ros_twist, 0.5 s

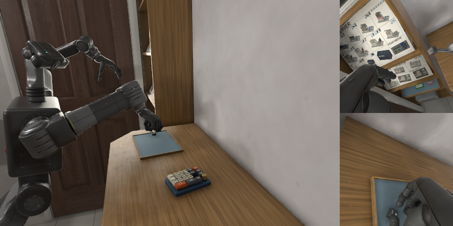R 545 21 23, 0 0 -100, 69 -72 0, 8, tips 17 30 107, 18 64 108, 6 43 74, -10 40 66, -22 39 59. L 407 274 310, 0 0 -100, -100 0 0, 96, tips 15 12 123, 21 -106 124, 4 -106 125, -13 -107 122, -28 -104 102. Base. Camera 118 -959 451, 46 84 -29, 87 -49 -5

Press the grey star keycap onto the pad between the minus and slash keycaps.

right_twist: {linear: {x: 0.000, y: -0.004, z: -0.001}, angular: {x: 0.00, y: 0.00, z: 0.00}}
right_gripper: {position: 0.009}
right_thumb: {thumb_x: 0.000, thumb_y: 0.000, thumb_z: 0.000}
right_index: {index_x: 0.000, index_y: 0.000, index_z: 0.000}
right_middle: {middle_x: 0.000, middle_y: 0.000, middle_z: 0.000}
right_ring: {ring_x: 0.000, ring_y: 0.000, ring_z: 0.000}
right_little: {little_x: 0.000, little_y: 0.000, little_z: 0.000}
left_twist: {linear: {x: 0.000, y: 0.000, z: 0.000}, angular: {x: 0.00, y: 0.00, z: 0.00}}
left_gripper: {position: 0.096}
left_thumb: {thumb_x: 0.000, thumb_y: 0.000, thumb_z: 0.000}
left_index: {index_x: 0.000, index_y: 0.000, index_z: 0.000}
left_middle: {middle_x: 0.000, middle_y: 0.000, middle_z: 0.000}
left_ring: {ring_x: 0.000, ring_y: 0.000, ring_z: 0.000}
left_little: {little_x: 0.000, little_y: 0.000, little_z: 0.000}
cmd_vel: {linear: {x: 0.000, y: 0.000}, angular: {z: 0.000}}
